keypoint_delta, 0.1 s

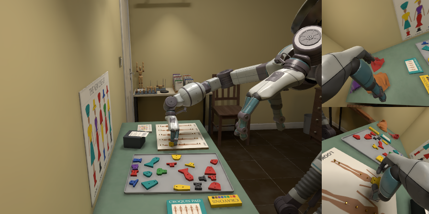R 73 617 1396, 0 100 -3, 1 -3 -100, 25, tips 24 27 133, 25 90 135, 9 55 84. L 276 242 641, -2 100 -1, 93 3 36, 119, tips 22 14 152, 30 -130 154, 6 -130 154. Base. Camera 645, -1 26 96, 100 2 0

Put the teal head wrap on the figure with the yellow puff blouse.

R487481473500500506502500494t500495502i499504501m500500507 L500500500 B500500500
